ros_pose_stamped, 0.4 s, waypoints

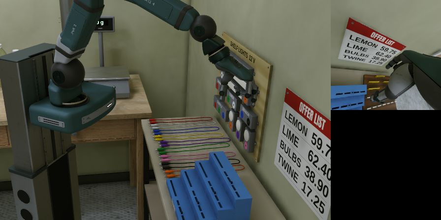R 655 35 429, 1 3 -100, 100 -1 1, 52, tips 15 0 124, 15 92 125, 6 43 75. Base. Camera 879 -1002 854, -37 83 -41, 91 41 2
pose: {position: {x: 0.6546, y: 0.0348, z: 0.4287}, orientation: {x: -0.711, y: -0.703, z: -0.013, w: 0.009}}
gripper: {position: 0.0524}
thumb: {thumb_x: 0.0154, thumb_y: 0.0005, thumb_z: 0.1244}
index: {index_x: 0.0152, index_y: 0.0923, index_z: 0.1252}
middle: {middle_x: 0.0061, middle_y: 0.0434, middle_z: 0.0747}
base: {forward: 0.0000, left: 0.0000, turn_left: 0.000}

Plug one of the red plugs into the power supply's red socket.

pose: {position: {x: 0.5757, y: 0.1136, z: 0.3832}, orientation: {x: -0.707, y: -0.704, z: -0.053, w: 0.045}}
gripper: {position: 0.0275}
thumb: {thumb_x: 0.0162, thumb_y: 0.0185, thumb_z: 0.1068}
index: {index_x: 0.0163, index_y: 0.0732, index_z: 0.1078}
middle: {middle_x: 0.0063, middle_y: 0.0430, middle_z: 0.0749}
base: {forward: 0.0000, left: 0.0000, turn_left: -0.001}
